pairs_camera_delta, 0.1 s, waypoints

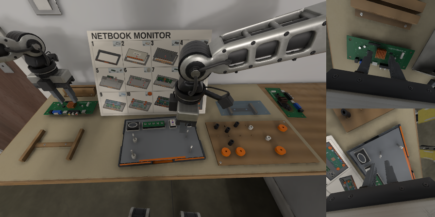R 60 52 401, 0 68 73, -13 73 -68, 22. L -377 -37 511, 0 68 73, 100 -2 2, 41. Base. Head 4 47. Camera 1255, 0 -68 -73

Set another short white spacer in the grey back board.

R: position x=+77 y=-6 z=+5 rotation rx=-0.2 ry=+1.9 rz=+2.0 grip=+3 | L: position x=+0 y=+0 z=+0 rotation rx=-0.1 ry=-0.3 rz=+0.0 | base forward=+0 left=+0 turn_left=+0.0 | head pan=-0.3 tilt=+0.0
